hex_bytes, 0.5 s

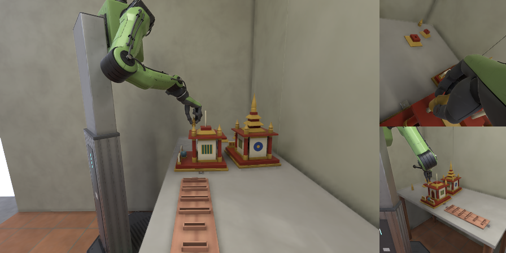R 15 146 894, 4 100 1, 86 -4 51, 11, tips 15 35 124, 24 61 125, 7 60 125, -10 43 56. Base. Camera 354, -1 19 98, 100 3 0

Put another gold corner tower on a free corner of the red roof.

7F67F689D8018027E4FFF800800800800800800800800800800800800800800800
